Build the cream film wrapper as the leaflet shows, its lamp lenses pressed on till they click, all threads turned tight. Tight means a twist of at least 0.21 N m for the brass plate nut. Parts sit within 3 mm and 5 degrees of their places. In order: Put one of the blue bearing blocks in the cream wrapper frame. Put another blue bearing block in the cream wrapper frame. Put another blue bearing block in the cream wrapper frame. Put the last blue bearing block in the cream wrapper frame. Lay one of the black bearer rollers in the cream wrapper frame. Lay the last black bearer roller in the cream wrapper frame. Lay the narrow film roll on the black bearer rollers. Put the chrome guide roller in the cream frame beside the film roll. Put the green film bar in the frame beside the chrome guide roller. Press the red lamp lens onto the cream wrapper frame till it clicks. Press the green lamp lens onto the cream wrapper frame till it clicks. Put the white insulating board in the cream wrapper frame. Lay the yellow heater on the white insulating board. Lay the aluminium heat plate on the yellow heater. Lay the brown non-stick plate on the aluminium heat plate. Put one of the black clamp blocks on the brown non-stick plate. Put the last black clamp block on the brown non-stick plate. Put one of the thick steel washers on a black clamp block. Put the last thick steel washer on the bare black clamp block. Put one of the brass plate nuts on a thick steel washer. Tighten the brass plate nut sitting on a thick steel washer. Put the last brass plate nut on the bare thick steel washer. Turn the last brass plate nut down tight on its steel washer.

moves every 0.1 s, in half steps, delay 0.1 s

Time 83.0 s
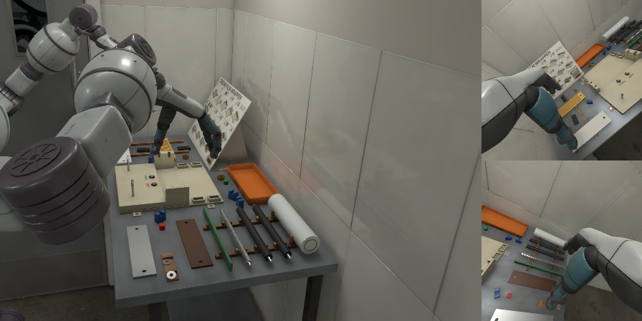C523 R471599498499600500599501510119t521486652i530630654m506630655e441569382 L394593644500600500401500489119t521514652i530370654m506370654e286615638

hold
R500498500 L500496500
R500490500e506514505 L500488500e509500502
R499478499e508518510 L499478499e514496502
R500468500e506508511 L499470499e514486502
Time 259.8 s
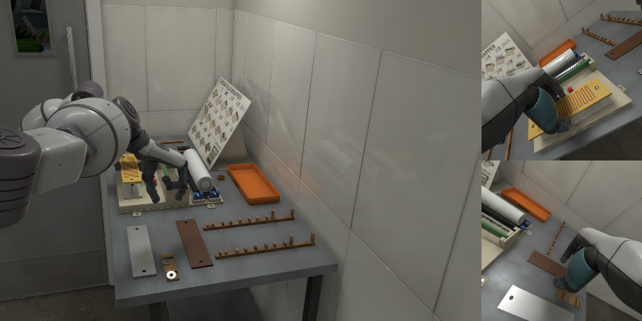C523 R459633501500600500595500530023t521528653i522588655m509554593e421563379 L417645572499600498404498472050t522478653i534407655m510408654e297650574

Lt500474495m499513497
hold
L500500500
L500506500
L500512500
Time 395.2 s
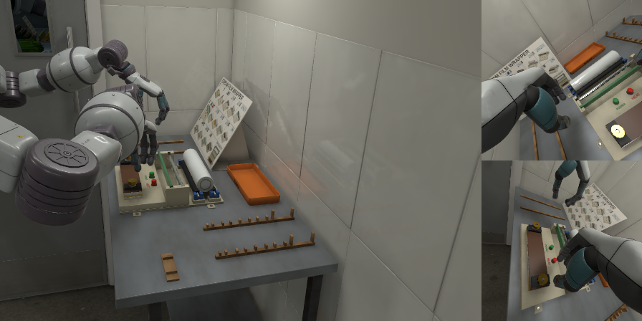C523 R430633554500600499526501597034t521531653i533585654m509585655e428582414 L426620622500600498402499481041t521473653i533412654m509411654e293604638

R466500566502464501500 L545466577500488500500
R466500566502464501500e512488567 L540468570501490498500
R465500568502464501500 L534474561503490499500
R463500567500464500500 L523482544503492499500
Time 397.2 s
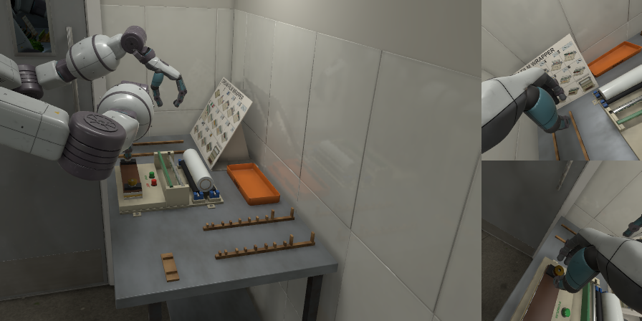C523 R409642595499600499472501596040t521528653i533588654m509588655e428583459 L438610643499600499405499470041t521473653i533412654m509411654e307598640

R500524500
R500524500
R501520498
R500512500
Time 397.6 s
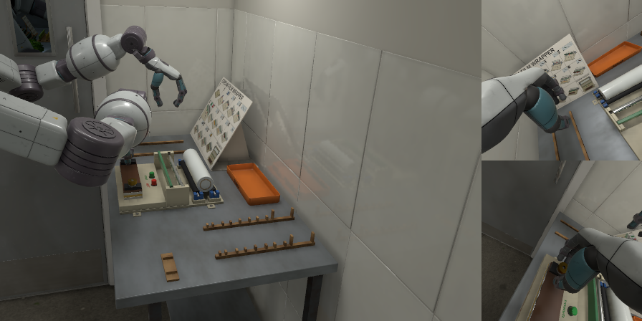C523 R409647594499600499476501597040t521528653i533588654m509588655e427586458 L438610643499600499405499470041t521473653i533412654m509411654e307598640

hold
R500500500
Rt500502500i500499500m500498500
Rt500505500i500495500m500495500
Rt500505500m500495500
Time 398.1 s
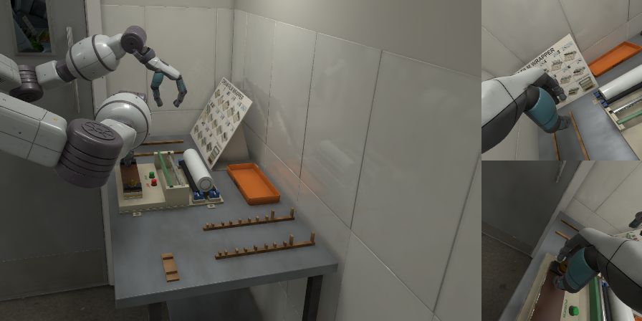C523 R409648594499600499476501597039t521529653i533588654m509587655e426587458 L438610643499600499405499470041t521473653i533412654m509411654e307598640

Rt500504500i500495500m500495500
Rt500504500i500495500m500495500
Ri500495500m500495500
Rt500504500i500498500m500499500
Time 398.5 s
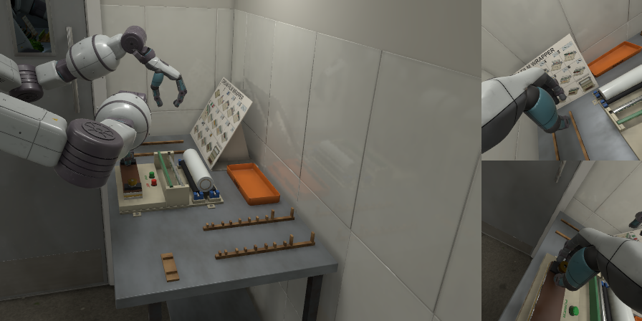C523 R409648594499600499476501597027t522534653i534581655m509581655e426587458 L438610643499600499405499470041t521473653i533412654m509411654e307598640

Rt500504500i500501500
Rt499500500i500498500m500498499
Rt500503499i500496499m500496499
Rt500506498i499494498m499494498
Rt501508498i499494498m499493498
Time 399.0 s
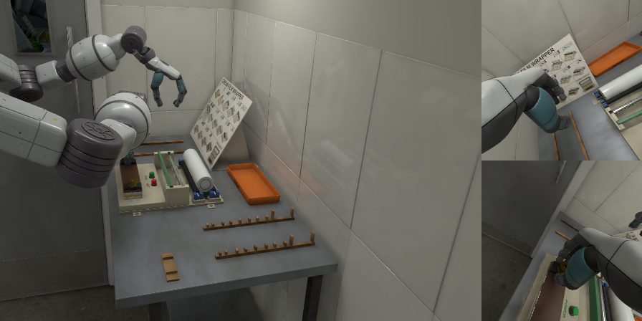C523 R409648594499600499476500597025t521536653i534581655m509581655e426587458 L438610643499600499405499470041t521473653i533412654m509411654e307598640

hold
hold
R501500498500496500500
R501500498500494500500
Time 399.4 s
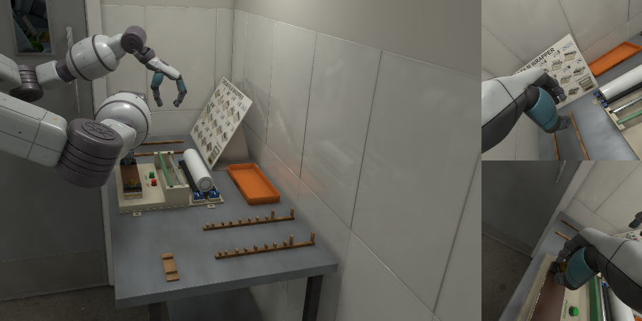C523 R409648595499600499476501597022t521537653i533580654m509579655e426587458 L438610643499600499405499470041t521473653i533412654m509411654e307598640

R501500498500492500500e503492502
R501500498500490500500
hold
Rt500505499i500496500m500496499
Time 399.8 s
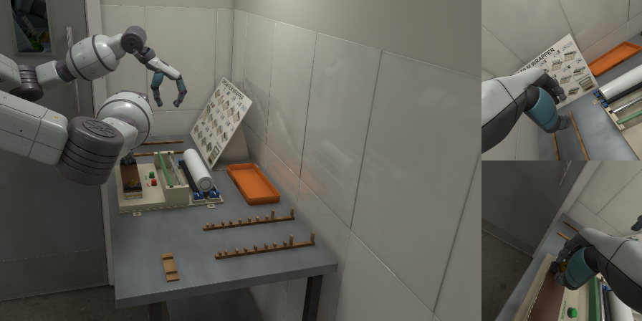C523 R409648595499600499470500595022t522537653i533580654m509579655e427586459 L438610644499600499405499470041t521473653i533412654m509411654e307598640

Rt500502500i500499500m500499500
Rt500499500i500500499m500501500
Ri500501500
Rt500499500i500501500
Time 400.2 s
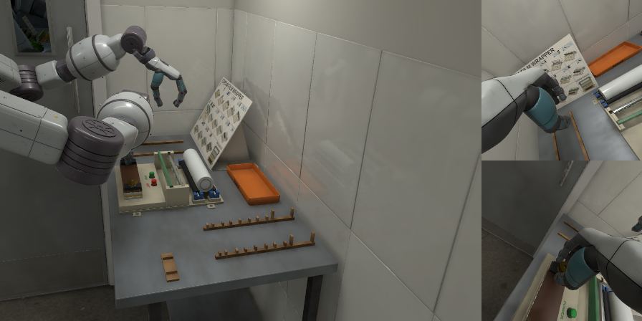C523 R409648594499600499469500595024t521536653i534581654m509581655e427586459 L438610643499600499405499470041t521473653i533412654m509411654e307598640

Rt500498500i500501500m500501500
Rt500496500i500503500m500503500
Rt500495500i500505500m500506499
Rt500496500
Ri500502500m500502500
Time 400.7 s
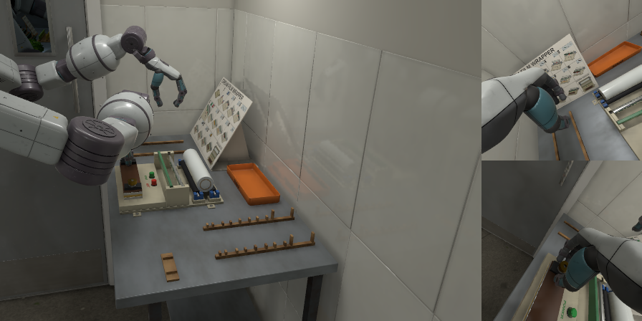C523 R409648594499600499469500595033t521532653i534585655m509585655e427586458 L438610643499600499405499470041t521473653i533412654m509411654e307598640

hold
Rt500499500
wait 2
R500494500
R500488500
R500486500500494500500
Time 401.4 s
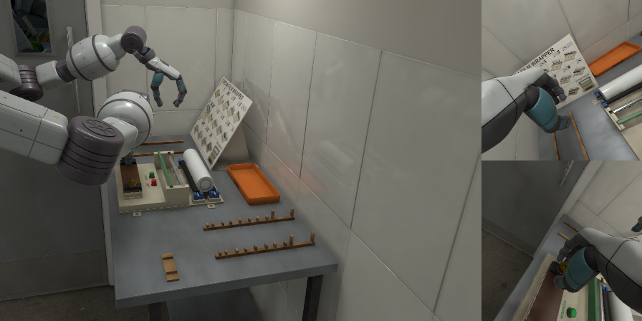C523 R409647594499600499469500595036t521530653i534586655m509586655e427586459 L438610643499600499405499470041t521473653i533412654m509411654e307598640

R500488500500486500500
R500488500500480500500
R500490500500476500500
R500494500
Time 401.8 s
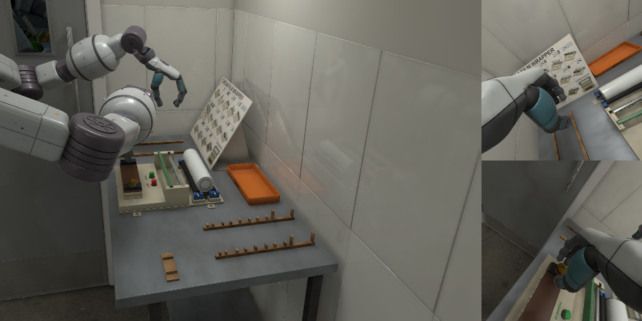C523 R409644594500600500458500591036t521530653i534586655m509586655e427584460 L438610643499600499405499470041t521473653i533412654m509411654e307598640

R500498500499496502500
hold
hold
R500502500500498500500t500501501i500499500m500499500
